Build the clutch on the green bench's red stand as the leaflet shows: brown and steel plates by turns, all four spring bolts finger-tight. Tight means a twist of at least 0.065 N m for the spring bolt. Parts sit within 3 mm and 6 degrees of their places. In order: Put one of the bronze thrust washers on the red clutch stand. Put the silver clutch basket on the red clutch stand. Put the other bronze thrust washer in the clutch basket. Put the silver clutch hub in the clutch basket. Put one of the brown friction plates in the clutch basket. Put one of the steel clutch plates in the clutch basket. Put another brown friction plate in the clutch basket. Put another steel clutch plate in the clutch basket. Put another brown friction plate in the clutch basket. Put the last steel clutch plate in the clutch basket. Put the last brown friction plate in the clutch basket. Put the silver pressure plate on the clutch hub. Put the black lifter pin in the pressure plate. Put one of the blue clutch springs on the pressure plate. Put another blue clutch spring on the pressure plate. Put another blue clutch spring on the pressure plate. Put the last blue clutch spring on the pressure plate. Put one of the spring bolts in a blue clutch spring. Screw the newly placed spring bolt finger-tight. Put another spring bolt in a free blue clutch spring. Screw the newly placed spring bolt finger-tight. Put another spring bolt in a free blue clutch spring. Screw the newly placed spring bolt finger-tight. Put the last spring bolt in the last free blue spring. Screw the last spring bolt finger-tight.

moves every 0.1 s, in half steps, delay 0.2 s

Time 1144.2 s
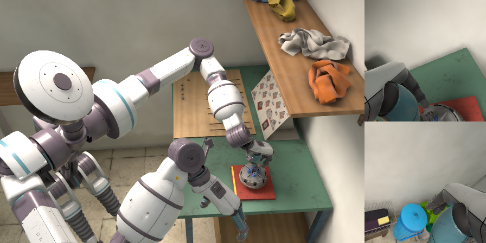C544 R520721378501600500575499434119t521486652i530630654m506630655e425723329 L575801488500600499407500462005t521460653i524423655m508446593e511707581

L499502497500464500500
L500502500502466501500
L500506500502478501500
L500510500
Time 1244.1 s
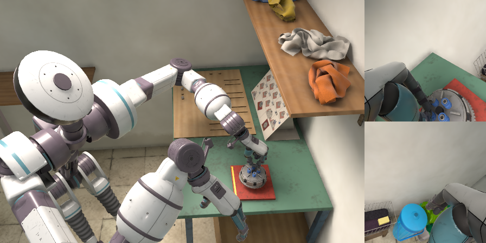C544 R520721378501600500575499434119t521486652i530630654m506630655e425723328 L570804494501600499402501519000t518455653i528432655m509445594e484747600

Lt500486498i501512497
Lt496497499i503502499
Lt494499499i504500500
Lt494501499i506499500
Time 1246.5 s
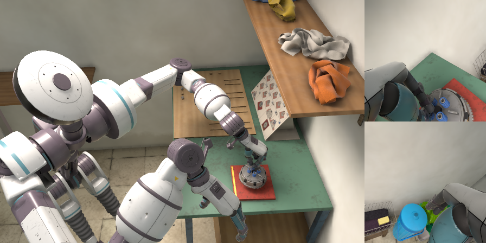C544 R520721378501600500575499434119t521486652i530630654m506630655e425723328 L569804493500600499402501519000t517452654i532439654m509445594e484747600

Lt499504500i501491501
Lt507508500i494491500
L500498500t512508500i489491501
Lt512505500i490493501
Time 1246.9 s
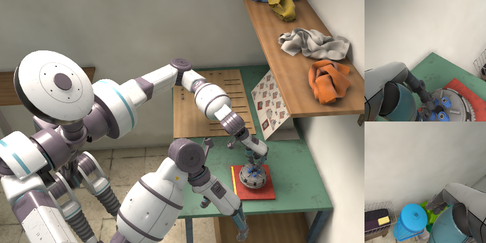C544 R520721378501600500575499434119t521486652i530630654m506630655e425723328 L570804494500600499402501519000t509455653i535433654m509445594e484747600

Lt508499499i494500500
Lt504491498i499508498
Lt502487497i501513497
Lt499488497i502512497
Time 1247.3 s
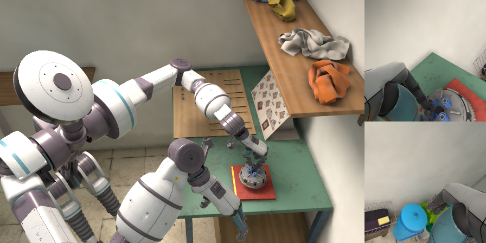C544 R520721378501600500575499434119t521486652i530630654m506630655e425723328 L570804494500600499402501519001t522458653i524429654m509445594e484747600

Li502511497
Lt498488497
Lt498488497i503511496
Lt497487497i504512496
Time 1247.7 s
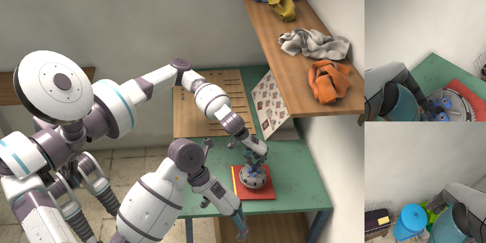C544 R520721378501600500575499434119t521486652i530630654m506630655e425723328 L570804494501600499402501519000t521457653i525430655m509445594e484747600

Lt497486497
Li503512497
Lt499486498i502511498
hold
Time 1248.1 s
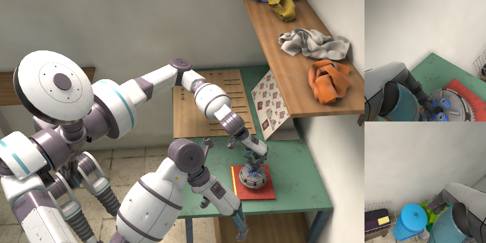C544 R520721378501600500575499434119t521486652i530630654m506630655e425723328 L570804493501600499402501519000t518455653i529434654m509445594e484747600

Lt493496499i503500500
Lt491499499i505496500
Lt491500499i506494501
Lt497503500i503494501
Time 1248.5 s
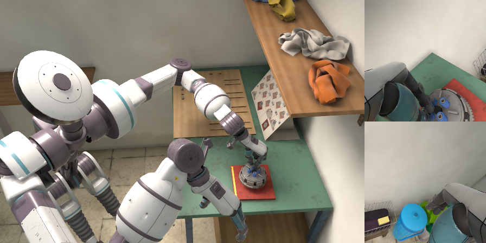C544 R520721378501600500575499434119t521486652i530630654m506630655e425723328 L569804493500600499402501519000t514453654i532438654m509445594e484747600

Lt504506500i496493500
Lt510508500i490491500
Lt512506500i489492501
Lt509502499i492497500
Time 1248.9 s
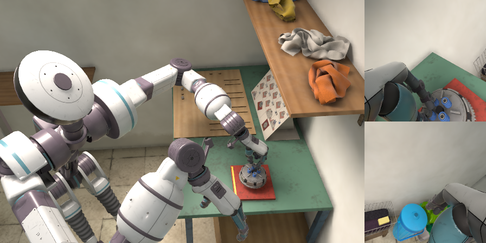C544 R520721378501600500575499434119t521486652i530630654m506630655e425723328 L570804494500600499402501519000t511456654i533432654m509445594e484747600

Lt505494498i497505499
Lt503488498i501512498
Lt502487498i502513498
Lt499489497i502512497
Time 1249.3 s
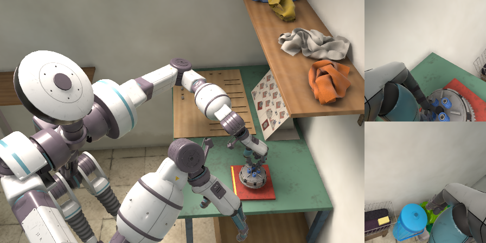C544 R520721378501600500575499434119t521486652i530630654m506630655e425723328 L570804494500600499402501519001t522458653i524429654m509445594e484747600

L500500500
Lt498489497
hold
Lt498488497i503511496
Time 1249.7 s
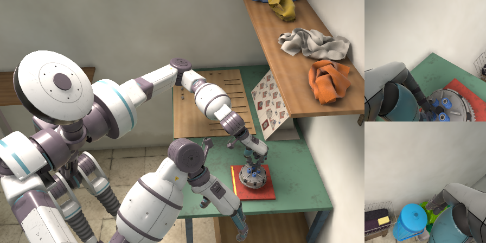C544 R520721378501600500575499434119t521486652i530630654m506630655e425723328 L570804494501600499402501519000t521457653i525431655m509445594e484747600

hold
Lt498487497i503511496
hold
Li502512496
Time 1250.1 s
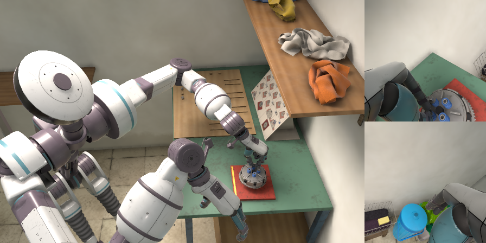C544 R520721378501600500575499434119t521486652i530630654m506630655e425723328 L570804494501600499402501519000t520456653i526431655m509445594e484747600

Lt496502499i502498500
Lt495504499i503494500
Lt496505500
Lt500504500i499495500
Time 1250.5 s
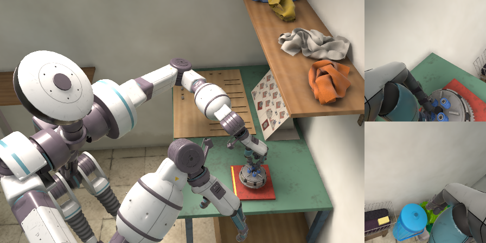C544 R520721378501600500575499434119t521486652i530630654m506630655e425723328 L570804493501600499402501519000t517456653i529432655m509445594e484747600

Lt505503500i496496501
Lt507502500i494496501
Lt506500500i495499501
Lt504495499i498505499
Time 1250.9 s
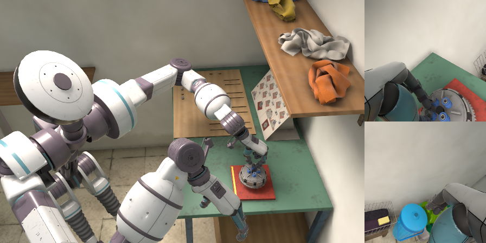C544 R520721378501600500575499434119t521486652i530630654m506630655e425723328 L570804494501600499402501519005t517461653i528426655m509445594e484747600

Lt502489498i500511498
Lt502486497i502514497
Lt499489498
Li502511497
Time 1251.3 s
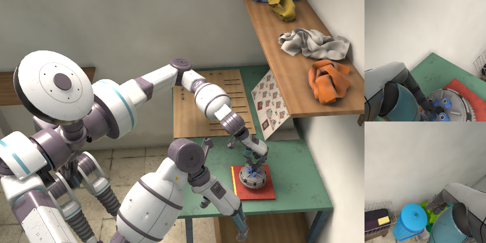C544 R520721378501600500575499434119t521486652i530630654m506630655e425723328 L570804494500600499402501519000t522457653i524430655m509445594e484747600

hold
L500502500t499489497
Lt498489497i502511496
hold
hold
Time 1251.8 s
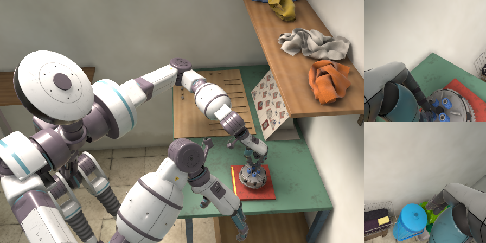C544 R520721378501600500575499434119t521486652i530630654m506630655e425723328 L570804494501600499402501519000t521456653i525431655m509445594e484747600

Li503511496
Lt499489497
Lt501491497i502508497
Lt499498499i501502499
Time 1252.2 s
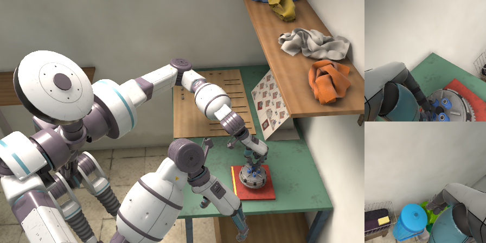C544 R520721378501600500575499434119t521486652i530630654m506630655e425723328 L570804494501600499402501519000t521456653i525431655m509445594e484747600

Lt497504500i501495500
Lt497505500i501495500
Lt498504500i500496500
Lt501503500i498497500
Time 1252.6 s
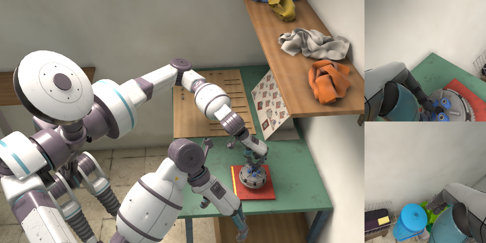C544 R520721378501600500575499434119t521486652i530630654m506630655e425723328 L570804494501600499402501519000t520457653i528430655m509445594e484747600

Lt502501500
Lt501500500i499500500
Li500500501
Lt502499500i498498500m500501499
